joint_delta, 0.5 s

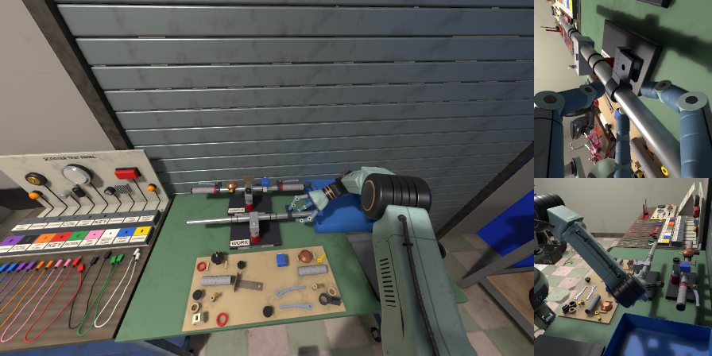R joints 12 56 68 51 85 65, 553 68 124, -18 82 -55, -27 -57 -78, 48, tips 0 -32 146, 27 16 147, -27 16 147. Torso joints 279. Base. Camera 58 208 739, 77 -2 -64, -3 -100 0

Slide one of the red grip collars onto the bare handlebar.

R524502461487539516501t500500500i500500500m500500500 B500500500
